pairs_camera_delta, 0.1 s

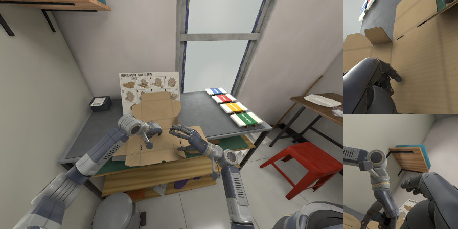R 19 122 537, -87 6 49, -32 -82 -48, 96, tips 15 -12 123, 21 104 125, 4 106 126, -12 107 122, -28 102 103. L -105 134 658, -18 62 77, -76 40 -50, 42, tips 14 -8 124, 15 -86 126, 6 -44 74, -10 -40 66, -21 -39 60. Base. Camera 1354, 0 -79 -62

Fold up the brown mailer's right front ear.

R: position x=-20 y=+20 z=+13 rotation rx=-0.1 ry=-0.1 rz=+0.2 thumb thumb_x=+2 thumb_y=+1 thumb_z=+1 index index_x=+0 index_y=+1 index_z=+0 middle middle_x=+0 middle_y=-1 middle_z=+0 ring ring_x=+0 ring_y=+0 ring_z=+0 little little_x=-1 little_y=+2 little_z=-1 | L: position x=+0 y=+9 z=+7 rotation rx=-0.7 ry=-0.1 rz=+0.0 grip=-15 thumb thumb_x=+5 thumb_y=-9 thumb_z=+0 index index_x=+2 index_y=+0 index_z=+0 middle middle_x=+0 middle_y=+0 middle_z=+1 ring ring_x=+0 ring_y=+0 ring_z=+0 little little_x=+0 little_y=-1 little_z=+0 | base forward=+0 left=+0 turn_left=+0.0
